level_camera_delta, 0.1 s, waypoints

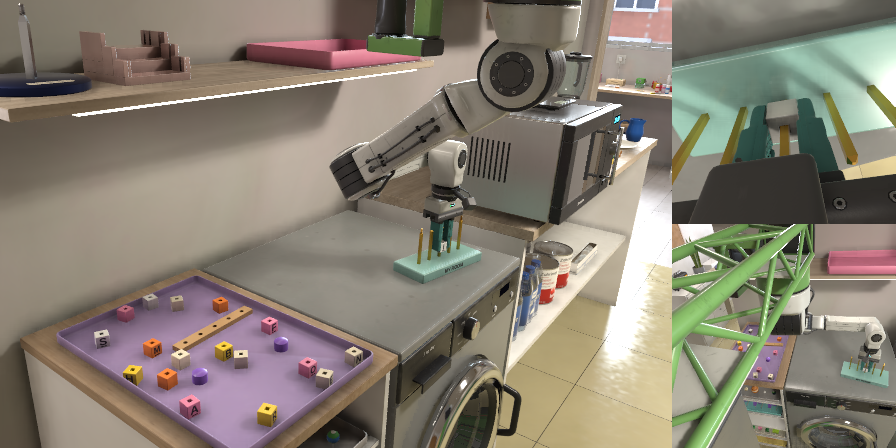R 278 563 1374, 0 100 -1, 76 1 65, 23. Base. Camera 624, 1 35 94, 100 -3 0

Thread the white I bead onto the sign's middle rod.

R500510500501499499490 B500500500
